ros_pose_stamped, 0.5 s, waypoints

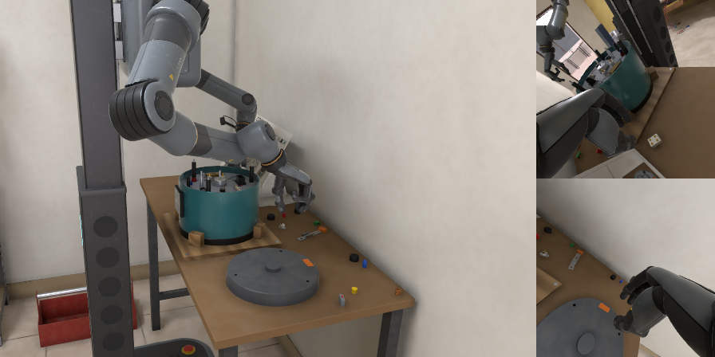R 332 -249 204, 1 1 -100, 100 0 1, 31, tips 17 23 123, 26 70 125, 6 70 125, -13 40 66. L 356 268 134, 1 0 -100, 48 87 0, 24, tips 17 -27 123, 25 -67 124, 6 -67 124, -13 -40 66. Base. Camera -178 -1300 682, 37 87 -33, 93 -37 5
right_pose: {position: {x: 0.3323, y: -0.2493, z: 0.2036}, orientation: {x: 0.707, y: 0.707, z: 0.005, w: 0.001}}
right_gripper: {position: 0.0307}
right_thumb: {thumb_x: 0.0168, thumb_y: 0.0230, thumb_z: 0.1235}
right_index: {index_x: 0.0256, index_y: 0.0699, index_z: 0.1248}
right_middle: {middle_x: 0.0056, middle_y: 0.0705, middle_z: 0.1250}
right_ring: {ring_x: -0.0131, ring_y: 0.0400, ring_z: 0.0663}
left_pose: {position: {x: 0.3562, y: 0.2680, z: 0.1344}, orientation: {x: 0.250, y: 0.968, z: -0.001, w: 0.003}}
left_gripper: {position: 0.0239}
left_thumb: {thumb_x: 0.0167, thumb_y: -0.0265, thumb_z: 0.1232}
left_index: {index_x: 0.0253, index_y: -0.0666, index_z: 0.1243}
left_middle: {middle_x: 0.0056, middle_y: -0.0674, middle_z: 0.1242}
left_ring: {ring_x: -0.0131, ring_y: -0.0400, ring_z: 0.0664}
base: {forward: 0.0000, left: 0.0000, turn_left: 0.000}

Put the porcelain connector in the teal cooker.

right_pose: {position: {x: 0.3324, y: -0.2483, z: 0.1338}, orientation: {x: 0.707, y: 0.708, z: 0.004, w: 0.001}}
right_gripper: {position: 0.0306}
right_thumb: {thumb_x: 0.0167, thumb_y: 0.0226, thumb_z: 0.1237}
right_index: {index_x: 0.0257, index_y: 0.0693, index_z: 0.1243}
right_middle: {middle_x: 0.0056, middle_y: 0.0699, middle_z: 0.1245}
right_ring: {ring_x: -0.0132, ring_y: 0.0399, ring_z: 0.0663}
left_pose: {position: {x: 0.3524, y: 0.2703, z: 0.0504}, orientation: {x: 0.250, y: 0.968, z: -0.001, w: 0.003}}
left_gripper: {position: 0.0238}
left_thumb: {thumb_x: 0.0169, thumb_y: -0.0269, thumb_z: 0.1232}
left_index: {index_x: 0.0250, index_y: -0.0667, index_z: 0.1242}
left_ring: {ring_x: -0.0132, ring_y: -0.0400, ring_z: 0.0665}
